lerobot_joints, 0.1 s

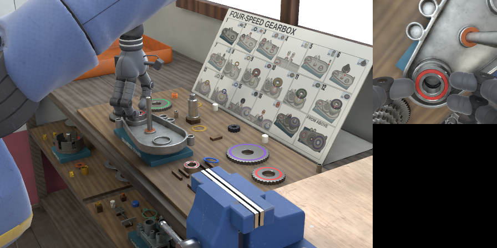R joints 118 21 -114 121 -66 15 -7, 609 -10 75, 0 0 -100, -97 -25 0, 40, tips 0 -36 161, 15 26 159, -15 26 159. Torso joints 549. Base. Camera -299 -922 597, 71 58 -40, 62 -78 -2
{"j1.pos": 118.0, "j2.pos": 21.2, "j3.pos": -113.9, "j4.pos": 121.3, "j5.pos": -65.6, "j6.pos": 15.5, "j7.pos": -6.7, "grip.pos": 26, "thumb_x.pos": 0.0, "thumb_y.pos": -36.1, "thumb_z.pos": 161.2, "index_x.pos": 15.2, "index_y.pos": 26.4, "index_z.pos": 158.7, "middle_x.pos": -15.2, "middle_y.pos": 25.9, "middle_z.pos": 158.8, "t1.pos": 549.0, "forward.pos": 0.0, "left.pos": 0.0, "turn_left.pos": 0.0}

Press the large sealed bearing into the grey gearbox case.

{"j1.pos": 117.6, "j2.pos": 21.1, "j3.pos": -114.1, "j4.pos": 121.3, "j5.pos": -65.5, "j6.pos": 15.0, "j7.pos": -6.8, "grip.pos": 16, "thumb_x.pos": 0.0, "thumb_y.pos": -15.6, "thumb_z.pos": 151.1, "index_x.pos": 15.2, "index_y.pos": 11.5, "index_z.pos": 151.7, "middle_x.pos": -15.2, "middle_y.pos": 11.0, "middle_z.pos": 151.9, "t1.pos": 549.1, "forward.pos": 0.0, "left.pos": 0.0, "turn_left.pos": 0.0}
